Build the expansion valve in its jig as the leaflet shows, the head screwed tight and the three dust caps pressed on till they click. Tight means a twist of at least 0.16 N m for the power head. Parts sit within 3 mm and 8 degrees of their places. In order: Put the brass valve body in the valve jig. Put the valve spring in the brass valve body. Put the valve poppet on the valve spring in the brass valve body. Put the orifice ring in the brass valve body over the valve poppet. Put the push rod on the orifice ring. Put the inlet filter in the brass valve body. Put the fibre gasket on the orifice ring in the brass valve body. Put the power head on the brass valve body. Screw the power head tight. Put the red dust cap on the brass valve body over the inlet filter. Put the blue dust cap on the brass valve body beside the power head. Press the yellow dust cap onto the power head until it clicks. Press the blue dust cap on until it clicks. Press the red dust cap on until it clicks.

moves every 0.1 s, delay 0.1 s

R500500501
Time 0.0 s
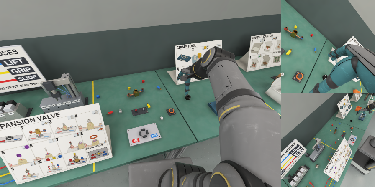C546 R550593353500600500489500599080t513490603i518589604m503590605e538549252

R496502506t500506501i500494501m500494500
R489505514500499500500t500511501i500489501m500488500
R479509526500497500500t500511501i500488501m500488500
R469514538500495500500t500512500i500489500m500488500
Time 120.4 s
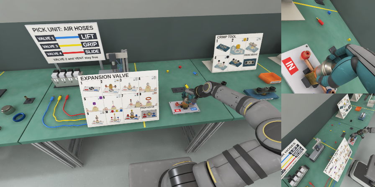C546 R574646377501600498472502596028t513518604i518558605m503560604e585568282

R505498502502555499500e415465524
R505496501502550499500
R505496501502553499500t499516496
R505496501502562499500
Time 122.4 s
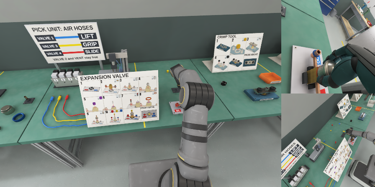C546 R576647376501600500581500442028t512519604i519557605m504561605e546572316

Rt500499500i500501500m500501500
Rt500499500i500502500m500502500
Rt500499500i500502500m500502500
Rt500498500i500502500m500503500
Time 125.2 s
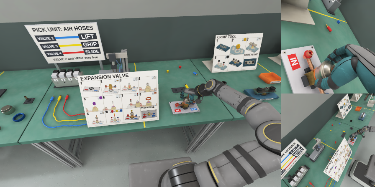C546 R574646377503600500436502577043t512511605i518567605m504568606e593579283

R502501498499422502500
R501501498498422501500
R501501498498432501500
R500500497498454501500
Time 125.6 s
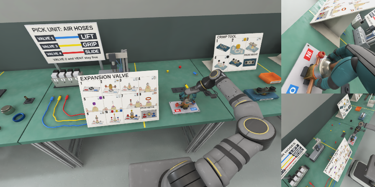C546 R575646376502600502400502496043t512511605i518567605m504568606e589597305

hold
R500500498498490501500
R500500499t500505500i500495500m500494500
hold
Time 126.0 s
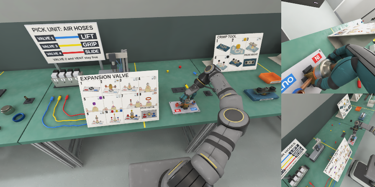C546 R575646376500600501406500467043t512511605i518567605m504567606e585599310

Rt500505500i500495500m500494500
Rt500502500i500494500m500494500
Rt500500499i500494500m500494500
Rt500501500i500499500m500499500
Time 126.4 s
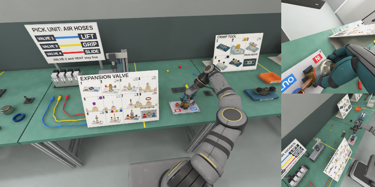C546 R575646375500600500406500466033t512515605i518560606m504560606e585599310

Rt501514497i500493498m500496498
Rt502527493i499486496m500493497
Rt504535487i499479492m500488495
Rt503532488
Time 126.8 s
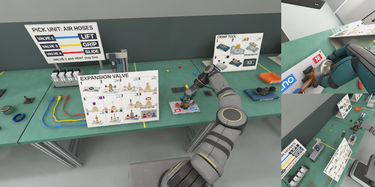C546 R575646375500600500406500466028t513518604i518559605m503560606e585599310

R500500501500510500500i499478492m501486495
R500500501500532499500e522491470
R499501501501553499500
R499501501501568500500
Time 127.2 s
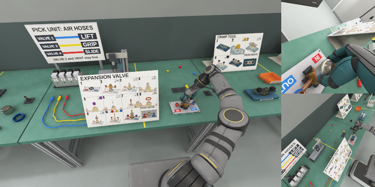C546 R575646376500600500403500475027t513519604i517559605m503560605e587598308

R499501501501574500500e526468433
R500501501501576501500
R500501501501577501500
R500502501501577501500
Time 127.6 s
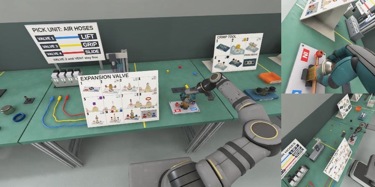C546 R575646376502600500411501545027t513519604i517559605m504560605e596590290

R500503501500576501500
R500504500500573501500
R502504500501570501500
R503502500502564500500e404448524
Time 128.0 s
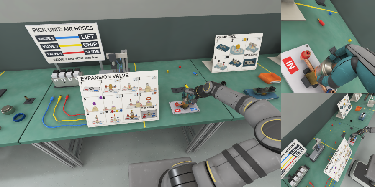C546 R574647377501600498479502598027t512519604i517558605m503559605e577562284

R504500501502559500500
R504499501502556500500e429482522
R504499501501560500500e445493522
R504499501501566499500e461502524
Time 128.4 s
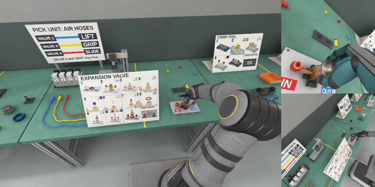C546 R575647377500600499534501594027t512518604i517558605m504559605e557554289

R504499501501572498500
R504499501501575498500
R504500500500577498500
R503500499500576499500
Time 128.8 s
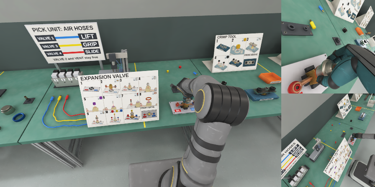C546 R576647377499600500591501541027t512518604i517558605m504559605e546557300

R501500498499569499500
R501501498499561499500
R500501498499551499500
R500501498499542499500
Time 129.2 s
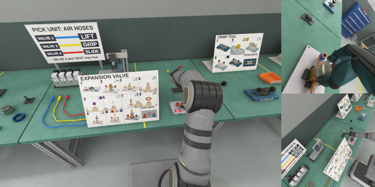C546 R576647377499600501597501477027t511518604i517557605m504559605e545565310

R500501498499529500500
Rt507532488m500487495
hold
R500501498500503500500t510532488i499481493
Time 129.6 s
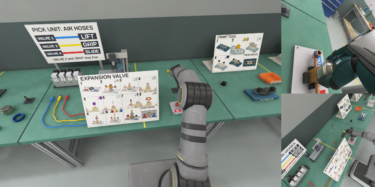C546 R576647377500600500582500443027t508518603i518557605m504560605e545572316

hold
hold
R500501498500506500500
R500501498500510500500t511533488e505507505
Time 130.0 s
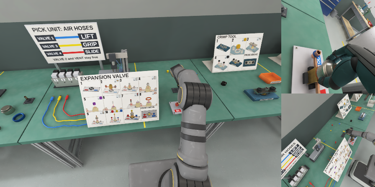C546 R576647377500600501582500442027t508518604i517557605m504560605e545572316

hold
hold
hold
R500501499499502501500
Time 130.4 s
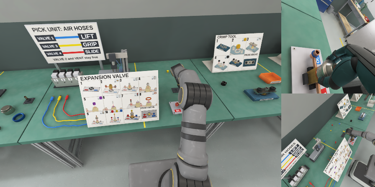C546 R576647376501600501577500436027t509518604i517557605m504560605e546573317

hold
Rt511533487
hold
R500501499500502500500
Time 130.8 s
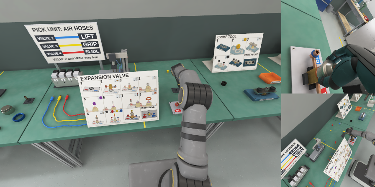C546 R576647376500600500576500436027t509518604i517557605m504560605e546574318

R500501499500506500500
R500501499500510500500t512533487
R500501499500510500500
hold
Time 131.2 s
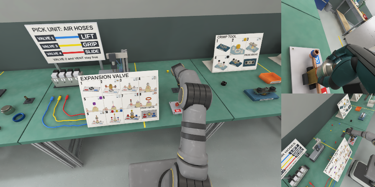C546 R576647376501600500573500432027t510518604i517557605m504560605e547575319

hold
hold
hold
Rt507518496i500490497m500493498
Rt500501500i500500501m500499500
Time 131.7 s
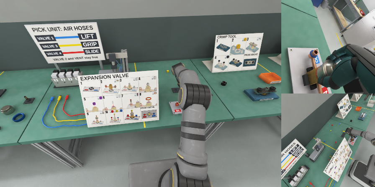C546 R576647376501600501571500429028t510518604i518557605m504560605e547575319

Rt500499500i500501500m500501500
Rt501499500i499502500m500501500
Rt501499500i499502500m500502500
Rt500499500i499503500m500503500
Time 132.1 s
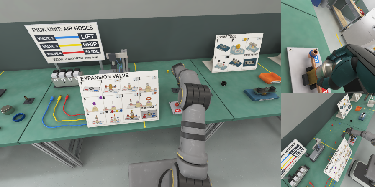C546 R576647376501600500570500429033t510515604i518559605m504561606e547576319

Rt501493500i500509500m500508500
Rt502488500i500514500m500512500
Rt503490500i500511500m499509500
Rt502495500i500506500
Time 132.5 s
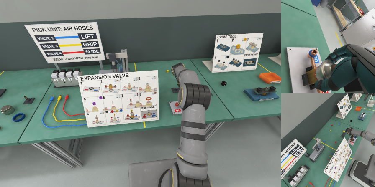C546 R576647376500600500570500428055t512505604i517572605m504573606e547576319

Rt501500500
hold
R500493500
R501481500
R501467500
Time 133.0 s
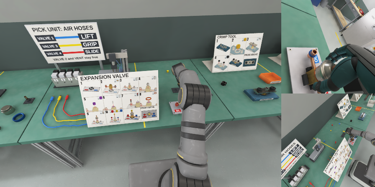C546 R576646376500600500570500428056t513505604i517573605m503574606e547575319

R501455500
R500451500
R500454500
R500464500
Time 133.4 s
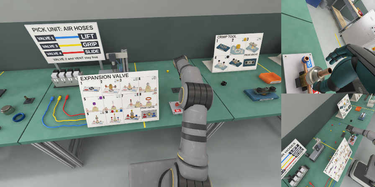C546 R576632376500600501570500428056t513505604i517573605m503574606e546572316

R500478500
hold
hold
hold
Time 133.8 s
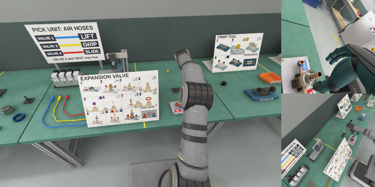C546 R576626376500600501570500428056t513505604i517573605m503574606e546571316

hold
hold
hold
hold
R500501501
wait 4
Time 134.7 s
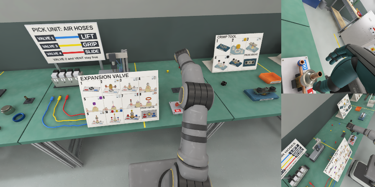C546 R576627376500600500570500428056t513505604i517573605m503574605e546571316

Ri500501500m500499499
Rt500497501i499505501m500490497
Rt500491500i497510500m501474485
Rt500487499i496513498m501468470
Rt500488499i497510498m501476467
Rm501489476
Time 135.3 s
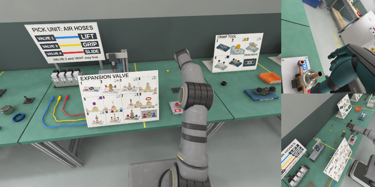C546 R576627376500600500570500428057t513494604i514585605m504543583e546571316

hold
Rm501498494
Rm500499496
R501498500m500500497
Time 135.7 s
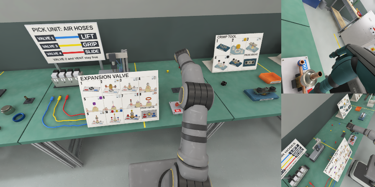C546 R576627376500600500570500428061t513489603i513589604m505536564e546571316

R501492500e502491500
R501483500e502482500
R500473500e502473499
R500466500e500470499
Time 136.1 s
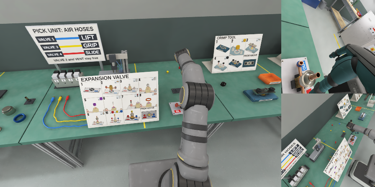C546 R576627376500600500570500428061t513489603i513589604m505537563e546572316

R500464500e500469499
R500466500e500469499
R500468500e500469500
R500470500e500469500
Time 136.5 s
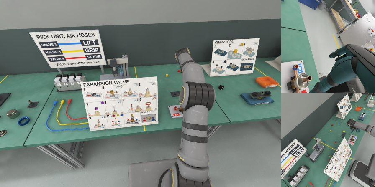C546 R576625376500600501570500428061t513489603i513589604m505537563e546571316

R500475500e500470501
R500484500
hold
hold
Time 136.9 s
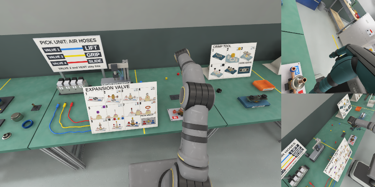C546 R576627376500600500570500428061t513489603i513589604m505537563e546571316

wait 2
R499502507500496500500t500507502i499495502
R497505515501492499500t500512502i499490502
R495509524503486498500t500512501i500489501
R493511530504481497500t500509500i500488500
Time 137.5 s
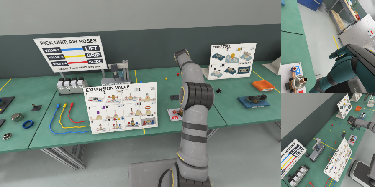C546 R576628379501600501573500432050t512497604i512581606m505537563e546573317

R493513534505476496500t500506500i500490499
R492514535506474496500i500489500
R492515535506473497500t500502498i500490500
R493516535507473497500t500507499i500495500
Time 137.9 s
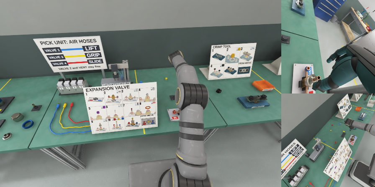C546 R573632389504600506587500451034t513505605i513568605m505537563e543575319

R493517535507473498500t500510500i500496500
R493518534507473498500t500502500i500496500
R493519533507474499500t501511499i502485497m500500498
R494519533507473499500t500503500i500499500m500500499
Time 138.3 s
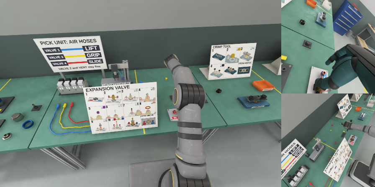C546 R571637400503599514597500477024t513512605i513561605m505537563e542576320

R494521532507473499500t500503500i499500500
R495522532508473500500i499507501m500500501
R495524530508473501500
R495525530508473501500
